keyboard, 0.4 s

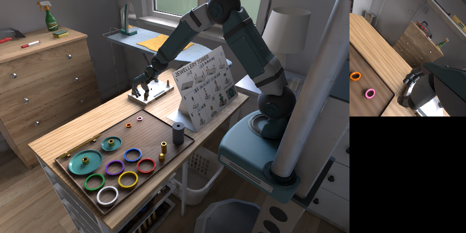R -165 607 953, 0 100 1, -82 -1 58, 33, tips 15 23 124, 24 71 126, 6 71 125. Base. Camera 1534, 0 61 79, 100 0 0

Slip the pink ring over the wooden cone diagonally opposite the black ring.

> a8 f41 s51 q4 x1
